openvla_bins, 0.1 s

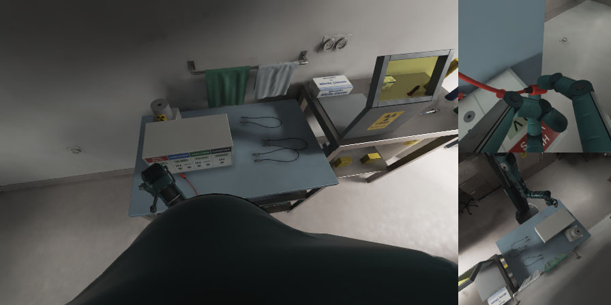R -346 131 756, -64 3 77, -56 -71 -43, 22, tips 0 29 105, 11 7 150, -13 7 151. Base. Camera 842, 0 -51 -86

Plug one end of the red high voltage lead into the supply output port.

131 128 128 126 137 139 12 128 128 128 128 128 128 128 128 128 128 128 128
